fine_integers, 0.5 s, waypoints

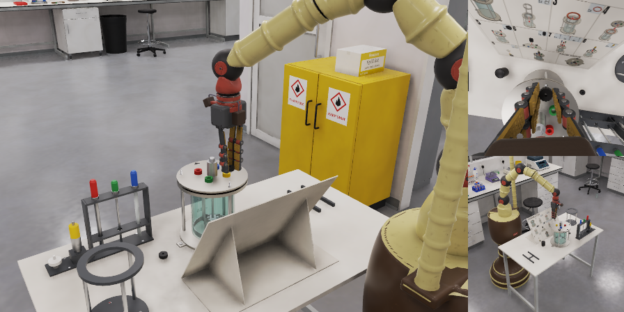R 542 284 283, -2 -1 -100, -20 98 0, 24. Base. Camera -375 920 810, 74 -53 -41, -58 -82 1
54217,28388,28320,3126,-31033,112,2437,0,0,0

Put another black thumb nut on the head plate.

54314,28447,27010,3115,-31039,99,0,25,52,-2
